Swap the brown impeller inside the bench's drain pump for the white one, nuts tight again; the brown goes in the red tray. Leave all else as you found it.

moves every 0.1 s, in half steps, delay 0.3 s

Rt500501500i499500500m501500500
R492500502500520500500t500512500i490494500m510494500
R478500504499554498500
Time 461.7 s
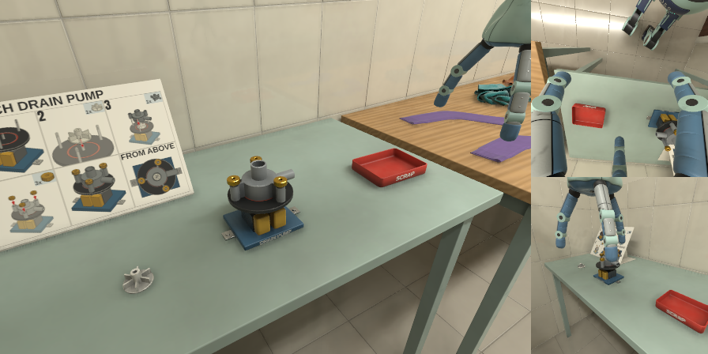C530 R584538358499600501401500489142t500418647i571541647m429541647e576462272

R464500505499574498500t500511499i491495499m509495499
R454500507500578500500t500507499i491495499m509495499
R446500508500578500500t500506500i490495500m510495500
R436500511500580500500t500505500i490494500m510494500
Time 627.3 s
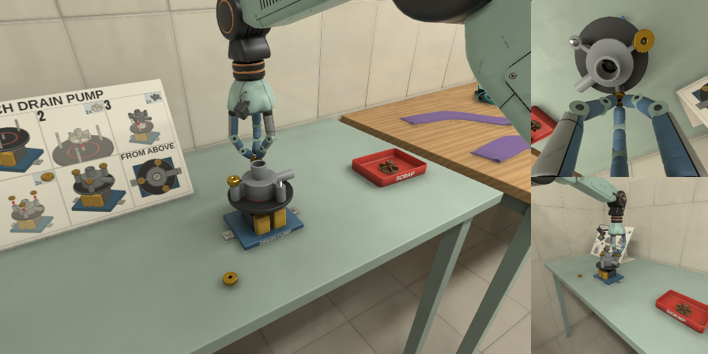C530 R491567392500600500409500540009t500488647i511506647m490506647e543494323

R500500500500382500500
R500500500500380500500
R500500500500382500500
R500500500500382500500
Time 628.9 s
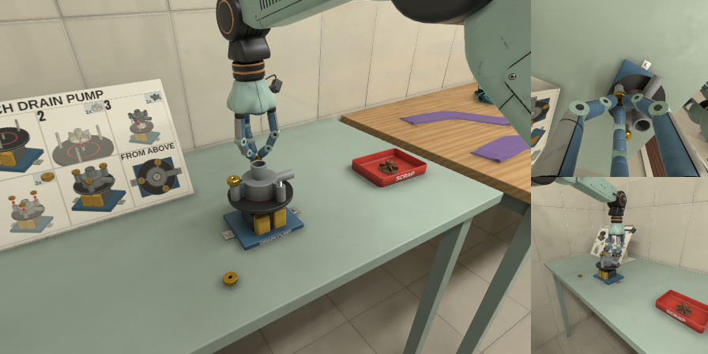C530 R491568392500600500543500409008t500488647i511506646m490506646e542494323

R500512500499620498500i499501501
R500512500499620498500
R500512500499620498500i499502501m500501501
R501512502500622500500
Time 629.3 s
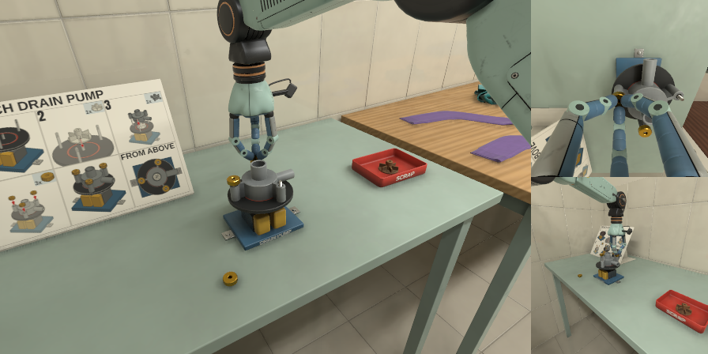C530 R491568392499600500475500403008t500488647i511505646m490506646e543494323

R501512502499622498500i500503501
R500514500499620498500
R500514500499622498500
R502514499499620498500i500503501
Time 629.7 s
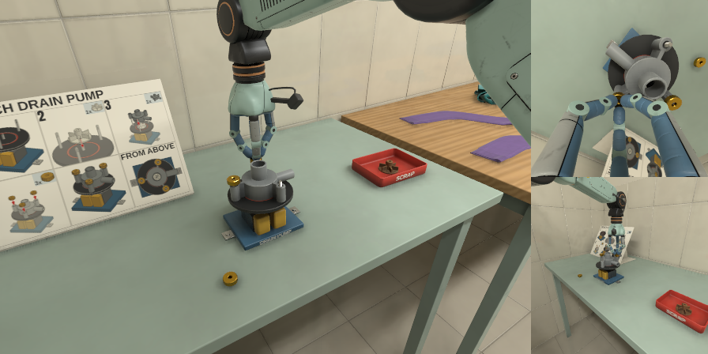C530 R491568392499600500409499458008t500488647i510505646m489506646e543494323

R502514499499620498500
R500514500499620498500
R500514500499620498500m501499501
R500514500500620500500
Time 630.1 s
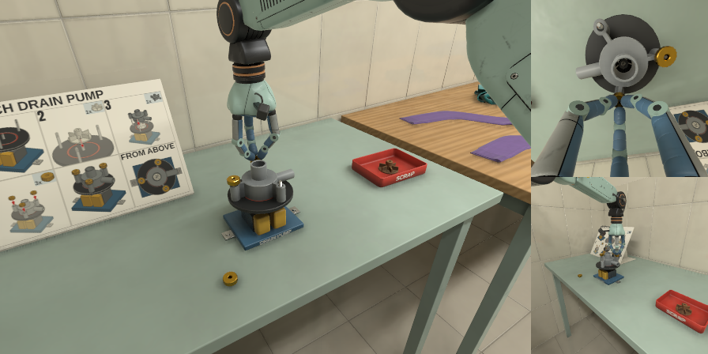C530 R491568392499600501411499546008t500488647i510506646m489507646e543494323

R502514499500620500500
R501514498498622501500i500502501m500499501
R499514498498620499500i500502501
R499514498499620498500m499498501
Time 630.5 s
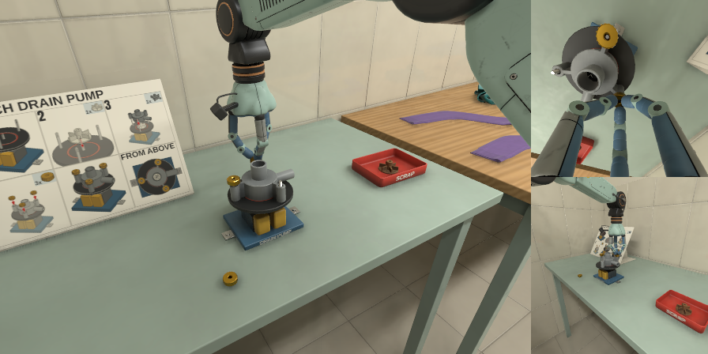C530 R491568392500600501469499595008t500488647i510506646m490507647e543494323

R499514498500622500500
R499514498500620500500
R499514498500620500500
R498514499500622500500
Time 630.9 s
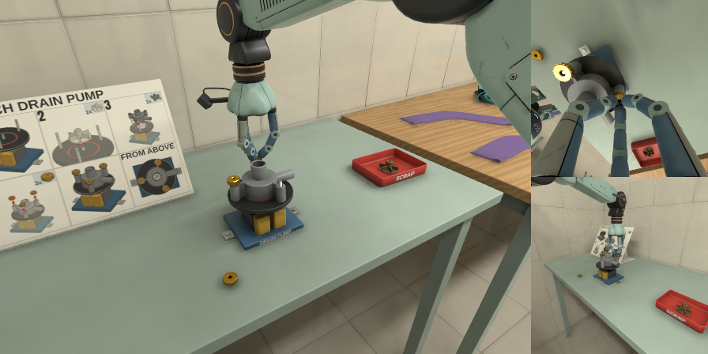C530 R491568392500600501555499584008t500488647i511506647m491507647e542494323

R498514499498620501500i499502501
R498514501498620501500m498498501
R498514501499612498500i499502500m497498500
R498504501499570498500i499503500
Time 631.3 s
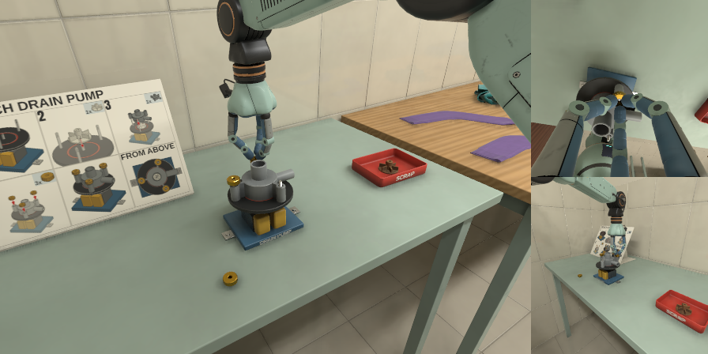C530 R491568392500600501600500509008t500488647i511506647m491506647e543494323

R498496501500520500500
R500494500500456500500
R499494498500406500500i501500500m500501500
R500498500498386501500i501498500m501502500
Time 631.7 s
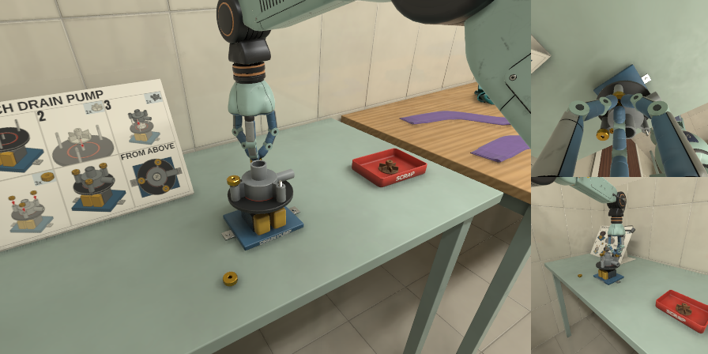C530 R491568392500600500579500439008t500488647i510507647m489504647e542494323

R500500500498382501500
R500502500498382501500
R500500500498382501500
R500500500498382501500
